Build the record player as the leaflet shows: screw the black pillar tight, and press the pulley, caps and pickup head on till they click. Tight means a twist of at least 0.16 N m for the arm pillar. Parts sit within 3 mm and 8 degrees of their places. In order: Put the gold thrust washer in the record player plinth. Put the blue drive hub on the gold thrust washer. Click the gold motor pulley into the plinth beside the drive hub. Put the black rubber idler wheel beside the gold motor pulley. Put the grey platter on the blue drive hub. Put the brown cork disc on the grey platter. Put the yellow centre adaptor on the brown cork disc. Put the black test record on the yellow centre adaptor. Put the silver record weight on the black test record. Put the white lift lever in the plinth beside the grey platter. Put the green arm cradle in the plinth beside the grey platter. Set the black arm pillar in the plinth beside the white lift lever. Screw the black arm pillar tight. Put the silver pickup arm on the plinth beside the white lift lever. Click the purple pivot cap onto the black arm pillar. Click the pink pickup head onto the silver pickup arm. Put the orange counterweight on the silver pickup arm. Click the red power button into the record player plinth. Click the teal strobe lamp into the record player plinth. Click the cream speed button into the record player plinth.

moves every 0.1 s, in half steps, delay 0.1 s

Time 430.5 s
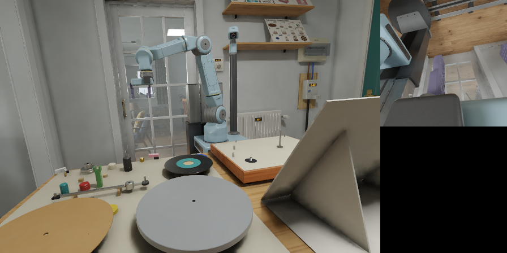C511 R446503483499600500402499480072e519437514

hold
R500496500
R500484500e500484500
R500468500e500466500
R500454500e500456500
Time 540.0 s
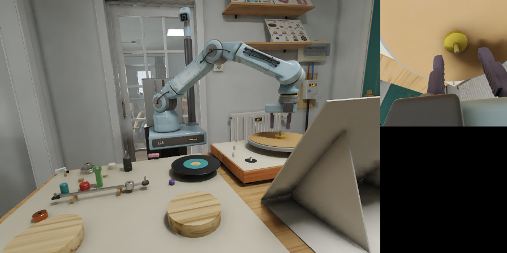C511 R592536418498600500410498543041e532456463

R441502483496478521500
R431514481495476524500
R428518482496474526500
R427520481496474526500
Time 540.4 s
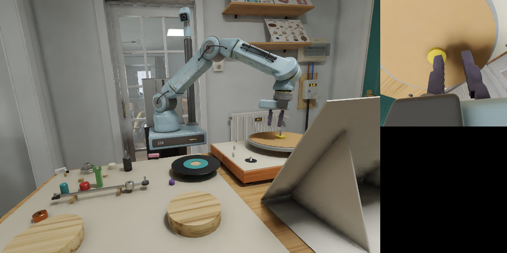C511 R578537414483598495405485528024e530453463

R429520480496474526500e491494495
R427520481496472526500
R429518480496474526500
R431516479496474526500
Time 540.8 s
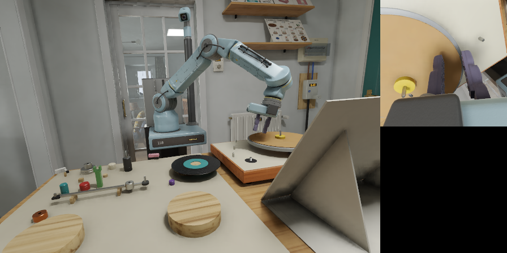C511 R562541410467593487406468509024e528452462

R429518480496474526500
R429518480495474524500
R429518480496474526500
R431516481496474526500
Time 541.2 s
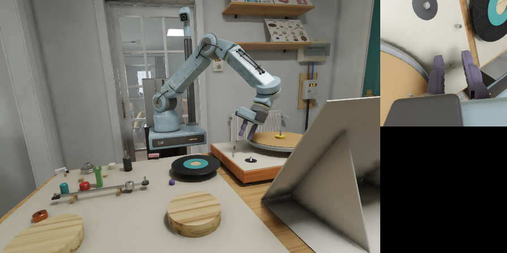C511 R547545405454585476413451493024e528451463

R429516480496474526500
R431516479495474524500
R431518479495474524500
R431518479496474526500
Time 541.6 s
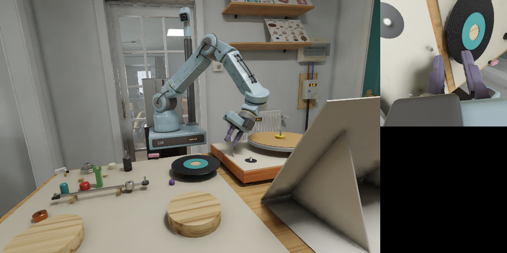C511 R533549401445576464425437480024e529451464

R431516479494472526500
R431516479494472526500
R433516480495474524500
R432516478495474524500
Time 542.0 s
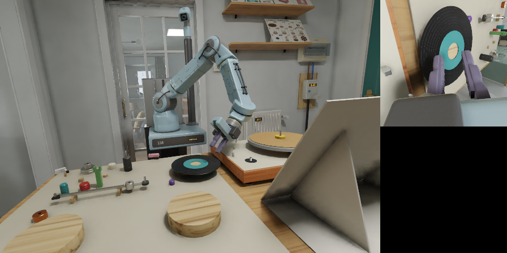C511 R516553396441562448447422468024e534456466

R440514481494476522500
R451512486495480519500
R472508490
R491502495499496503500
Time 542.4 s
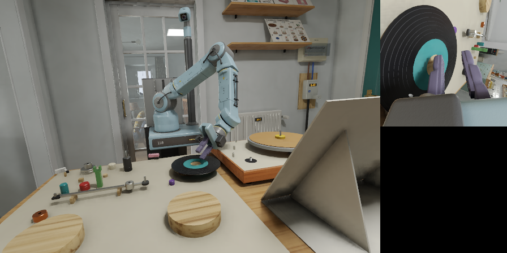C511 R505556393441552438464414463024e539461467

hold
R501500502
hold
B500500501
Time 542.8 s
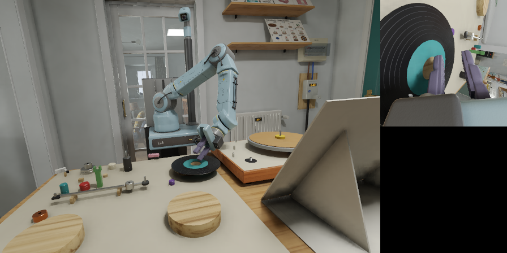C511 R504556392442551436465414463024e539462468

B500495508
B501484520
B500472535
B499462548
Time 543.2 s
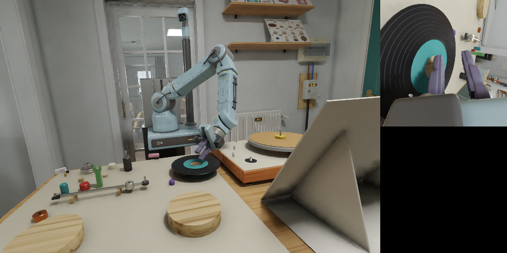C511 R506556393445551433467414461024e537462471

B498454559
B495449566
B492446571
B490447572
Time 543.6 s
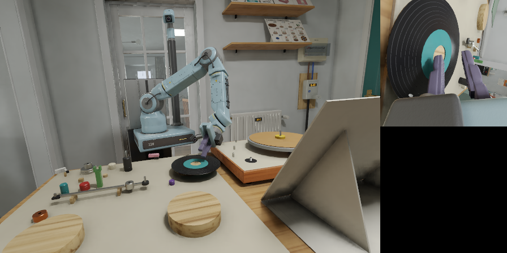C511 R509556402459551424475414456024e524462484

B488450571
B485454567
B485462558
B487469549
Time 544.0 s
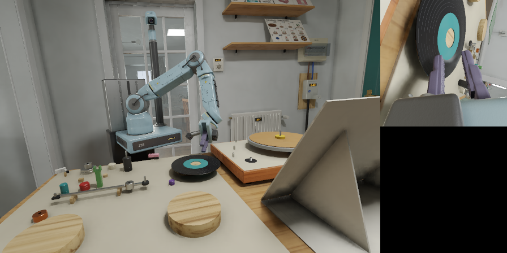C511 R510556416476551417485414452024e509462499

B489477537
B493487522
B497495509
hold
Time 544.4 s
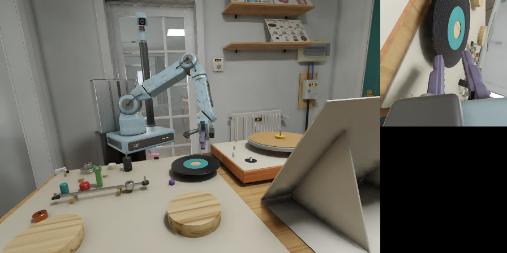C511 R510556422482551416488414451024e503462504

hold
hold
hold
R498504501
R490522498
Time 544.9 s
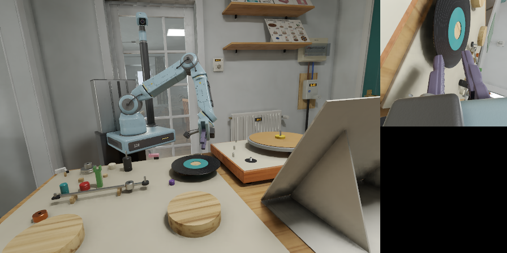C511 R510556422482551416488414451024e503462505

R482540492501502502500
R482538484
R489524479
R494514476
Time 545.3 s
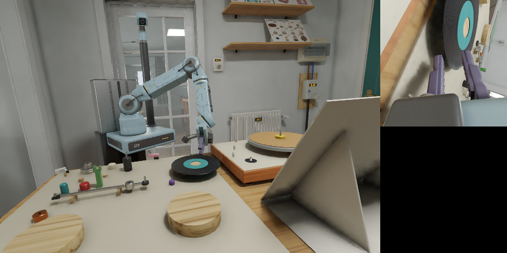C511 R508563420481551416489414451024e506468503

R494510476498500501492
R495496483490500502500
R497480493480500504488
R499474498474500506500
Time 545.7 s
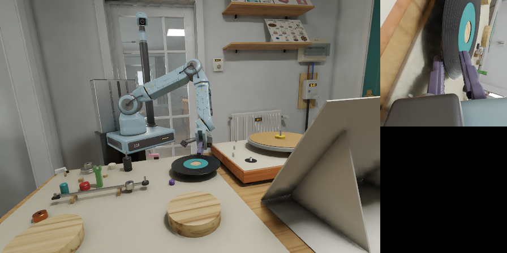C511 R506563415480546414490411455013e508473503

R500472496473500507497
R500474494474500506500
R498474496474500506500
R499484498484500502500
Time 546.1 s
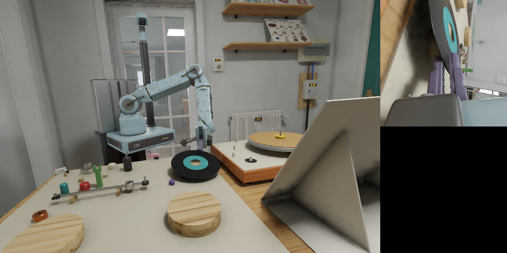C511 R506558414478528407494404473008e510480510

hold
hold
R500500500500500500493
R500500500
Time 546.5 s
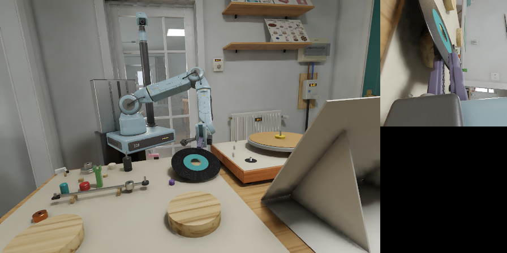C511 R506556414478523405494403478008e511481511

hold
hold
hold
hold
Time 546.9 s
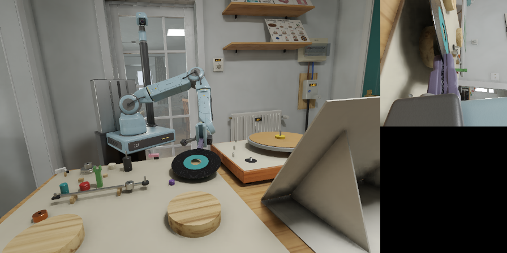C511 R506556414478523405494403478001e511481511

R500482500486500504500
R500464500474500506500
R503458501471500508500
R510460502473498507500
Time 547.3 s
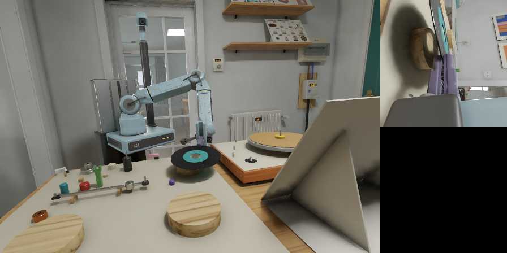C511 R506550414477508403498400492001e511485516

R539468510482494503500
R569478521494490500500
R589484528500486500500
R599486530500484500500
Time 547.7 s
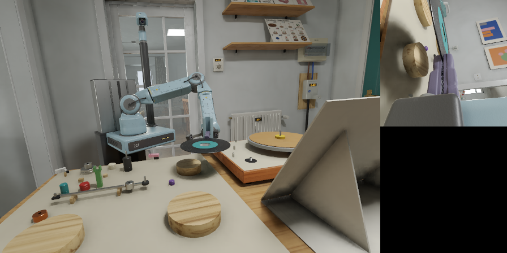C511 R517545417483500402500400500001e511487520

R599486530500484500500
R601486530500484500500
R601486530500484500500
R602488531500484500500
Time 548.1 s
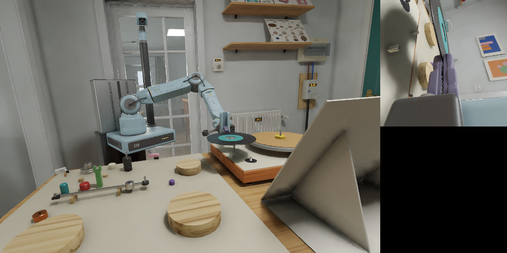C511 R541541424496501400500400499001e510486524

R600486532500484500500
R600488532500482500500
R601490530500482500500
R601494530500484500500
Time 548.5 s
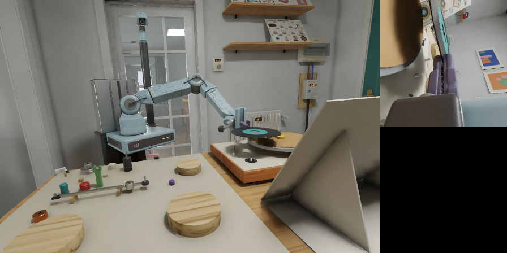C511 R560539430506501400500400499001e511488525

R601498530499484498500
R594498528499484498500
R577500524500486500500
R557500517500490500500
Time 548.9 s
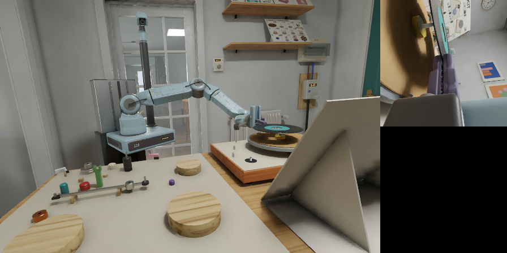C511 R582538437517500402500400500001e513495522

R529500507
R510500502
hold
hold
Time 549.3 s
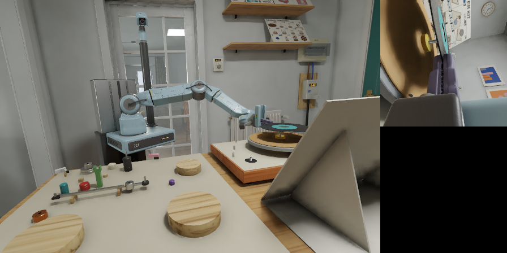C511 R587538439520500402500400500001e514498520

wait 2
B500499500
B497495500
B495492500
hold
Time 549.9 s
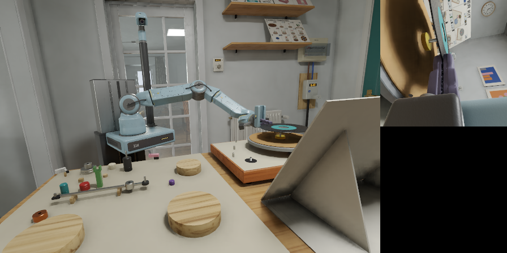C511 R585538438520500402500400500001e512498519

hold
R503502501498500501500
hold
hold
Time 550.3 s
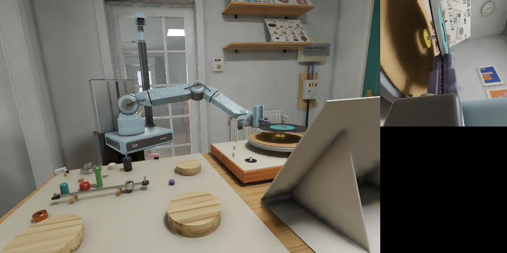C511 R585538438520500402500400500001e511498519

hold
R498512501504500500500
R498522501509500501500
R498524501509500501500
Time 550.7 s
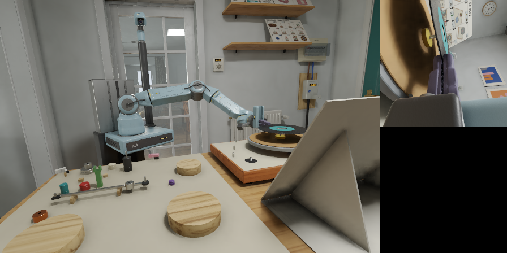C511 R585540438520503402500400497001e511498519

R499524503509500501500
R500520500507500501500
R500512500
R499508498
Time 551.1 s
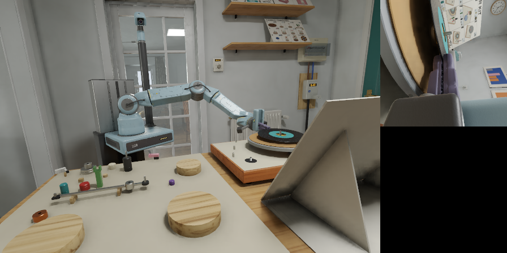C511 R585544438520508402501400492001e511498518

R500508500
R499506503
hold
R500502504
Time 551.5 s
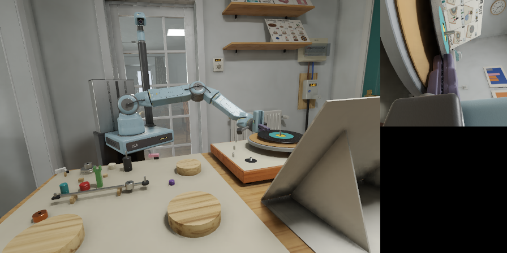C511 R584545439521507402501400493001e512500518

hold
hold
R500500500
R500500500502500499510
R500500500502500499503
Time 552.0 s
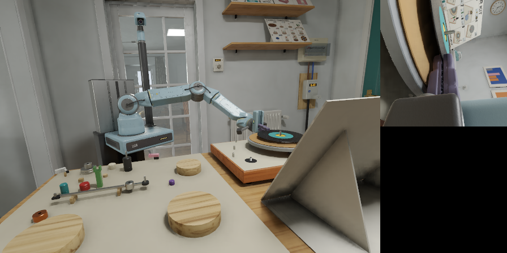C511 R584545439520507402501400493005e511500518

hold
R499500503
R498500505
R497500514
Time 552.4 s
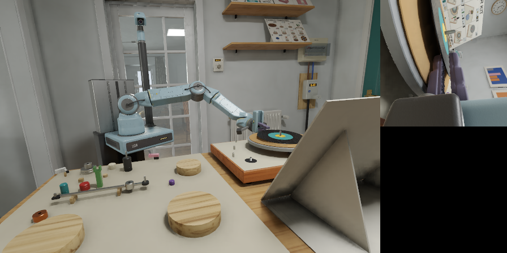C511 R584545439520508402501400492008e511499519

R496500526
R494500533
R493498531
R496500517
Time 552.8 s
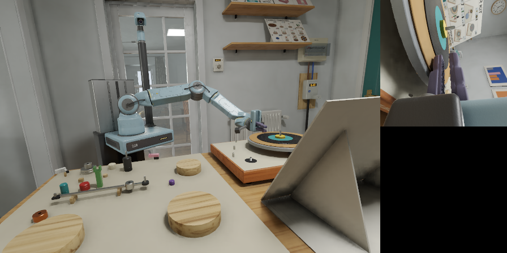C511 R583545445521508402501400492008e510498523

hold
hold
hold
R500476500
R500450500
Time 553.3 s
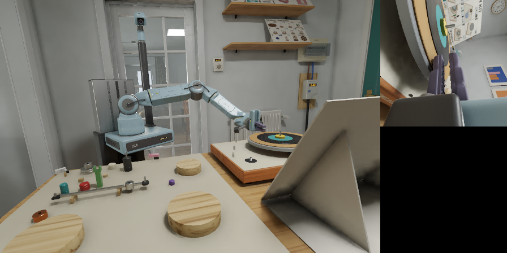C511 R583545446521508402501400492008e510498524

R498424501
R500414500500500500525
R500404500
R500404500
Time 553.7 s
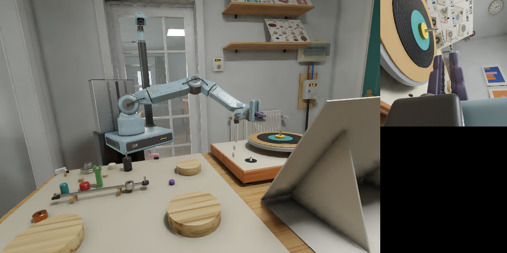C511 R583528446521508402500400492013e507484525

R501402502
R500410500
R500428500
R500446500
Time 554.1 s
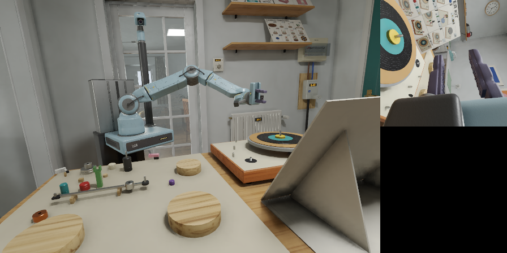C511 R582510446521508402501400492033e504474524

R500474500
hold
hold
R500500500
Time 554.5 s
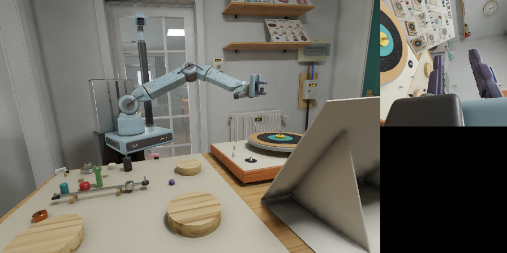C511 R582503446521508402501400492033e502470524

hold
R499500498
R497500493500502500500
R491502484502504499500
R486504476504506498500
R480504467506508500500
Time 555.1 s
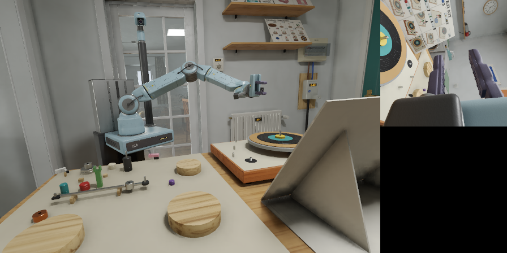C511 R581503444519508402500400492033e502470523

R474506459508510499500
R469508450507514497500
R464508445509514496500
R458508441512516497500
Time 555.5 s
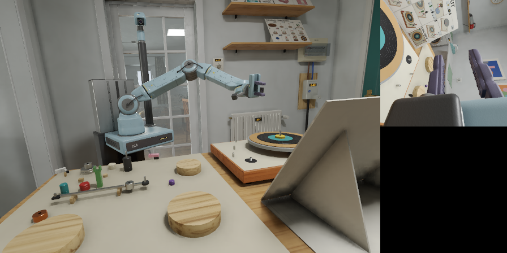C511 R576504436512513402498401487033e502468518

R449508435512518497500e495480452
R446512432512520497500e496480448
R437512427513522495500
R433512426515524494500
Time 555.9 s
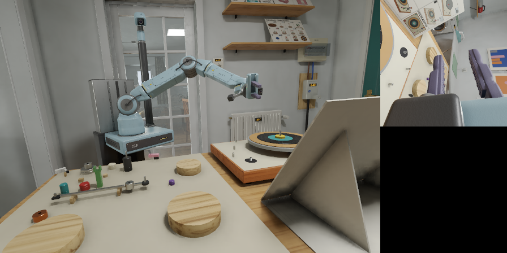C511 R564507420497523403492403478033e501463506

R426512427517526493500
R419516425517528493500
R412516428516528491500
R409514432518528490500e475472435
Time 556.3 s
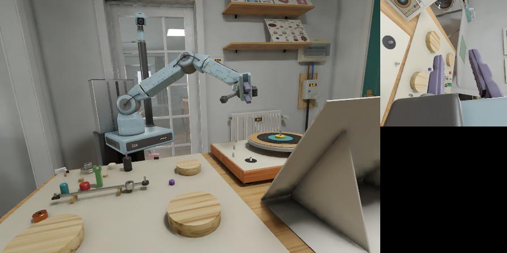C511 R547510404480535408482407469033e498459494

R405514433518530490500e469470431
R400514436517530489500
R396514443519532488500
R390514448519534488500
